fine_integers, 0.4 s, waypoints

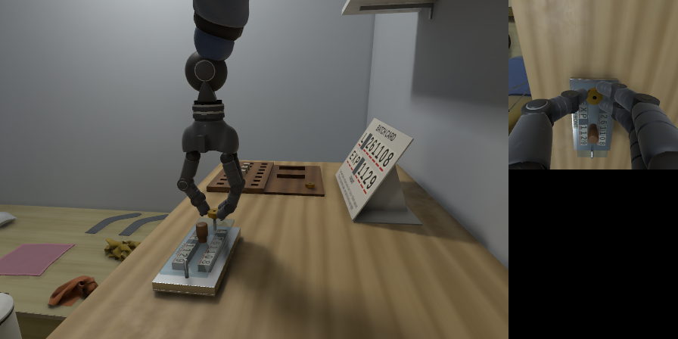R 288 -648 871, -1 0 -100, 0 -100 0, 15, tips 0 -20 176, 15 14 178, -15 21 178. Base. Camera -299 -848 1122, 94 18 -27, 19 -98 -1
28826,-64784,87111,31367,1,-204,1546,0,-2021,17626,1517,1443,17765,-1517,2106,17796,0,0,0

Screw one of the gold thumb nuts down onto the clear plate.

28801,-64764,86482,31369,4,-204,33,0,-1418,17405,1517,983,17580,-1517,1515,17564,-5,1,-5
